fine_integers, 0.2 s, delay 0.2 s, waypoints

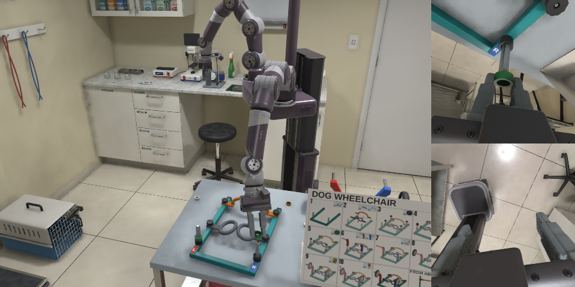R 279 -386 334, 0 0 -100, 0 -100 0, 94. L 338 706 129, 5 49 -87, -99 11 1, 26. Base. Camera 653 1548 898, -19 -88 -44, -97 22 -2
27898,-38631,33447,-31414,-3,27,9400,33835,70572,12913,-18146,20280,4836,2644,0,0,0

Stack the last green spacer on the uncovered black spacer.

27921,-38572,33463,-31416,-1,15,9400,33975,71903,11849,-18297,20158,4867,0,16,-5,-6
